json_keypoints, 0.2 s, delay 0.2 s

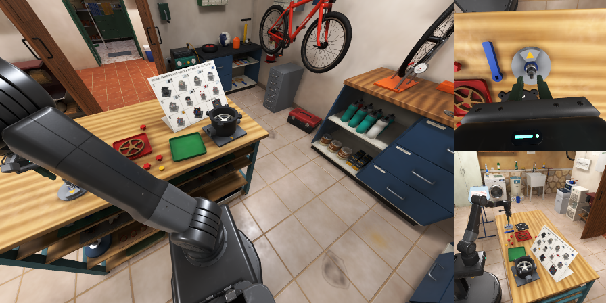R 436 455 100, 0 0 -100, -22 98 0, 28. Base. Camera -96 -27 586, 63 -24 -74, -36 -93 0
{"arm": {"points": [435.7, 455.3, 219.8, 441.0, 431.6, 99.8, 430.4, 478.4, 99.7]}, "base": [0.0, 0.0, 0.000]}

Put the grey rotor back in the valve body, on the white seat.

{"arm": {"points": [434.8, 458.0, 191.1, 439.8, 434.3, 71.1, 429.9, 481.2, 71.0]}, "base": [0.1, 0.2, 0.000]}
